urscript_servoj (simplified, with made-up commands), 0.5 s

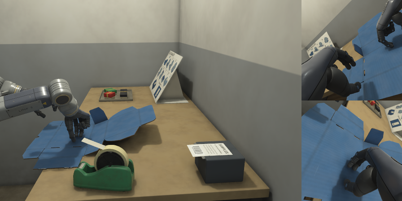R joints 11 45 -31 61 54 -82 -61, 560 -50 17, 1 1 -100, 21 98 2, 30, tips 16 27 123, 24 72 125, 6 73 125, -10 41 65, -22 39 59. L joints -38 -12 -3 122 -51 -64 52, 424 94 77, 49 7 -87, -86 -12 -49, 40, tips 15 -19 125, 24 -74 126, 6 -74 125, -10 -40 66, -21 -39 60. Torso joints 530. Base. Camera 768 -1007 422, 8 96 -27, 100 -9 -1
right: servoj([0.1849, 0.7794, -0.5332, 1.0715, 0.9456, -1.4278, -1.0581])
right: rq_move(175)
right: set_thumb([0.016, 0.027, 0.123])
right: set_index([0.024, 0.072, 0.125])
right: set_middle([0.006, 0.073, 0.125])
right: set_ring([-0.010, 0.041, 0.065])
right: set_little([-0.022, 0.039, 0.059])
left: servoj([-0.6574, -0.2114, -0.0601, 2.1231, -0.8839, -1.1159, 0.9017])
left: rq_move(149)
left: set_thumb([0.015, -0.019, 0.125])
left: set_index([0.024, -0.074, 0.126])
left: set_middle([0.006, -0.074, 0.125])
left: set_ring([-0.010, -0.040, 0.066])
left: set_little([-0.021, -0.039, 0.060])
set_torso([0.530])
set_base([0.000, 0.000, 0.0000])

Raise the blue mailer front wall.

right: servoj([0.1840, 0.7614, -0.5392, 1.0437, 0.9331, -1.4050, -1.0784])
right: rq_move(154)
right: set_thumb([0.015, 0.020, 0.125])
right: set_index([0.024, 0.073, 0.125])
right: set_little([-0.021, 0.039, 0.059])
left: servoj([-0.7229, -0.2535, -0.1838, 1.8668, -1.2298, -1.0825, 1.3357])
left: set_thumb([0.015, -0.020, 0.124])
left: set_index([0.024, -0.075, 0.126])
left: set_middle([0.006, -0.075, 0.125])
left: set_ring([-0.009, -0.040, 0.066])
set_torso([0.529])
